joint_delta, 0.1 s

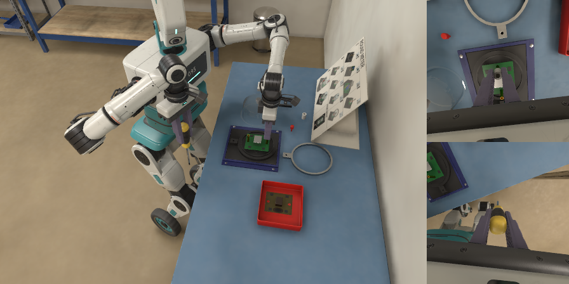R joints 137 59 -93 112 -52 114 -113, 320 -270 288, 0 1 -100, -11 -99 -1, 29. L joints 109 17 -103 88 -72 83 -89, 466 43 93, 0 0 -100, 38 -92 0, 17. Torso joints 322. Base. Camera 829 -788 1057, -40 53 -75, 82 56 -5

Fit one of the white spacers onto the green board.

R500500500500500500500471 L495500497502496495501484 B500500500
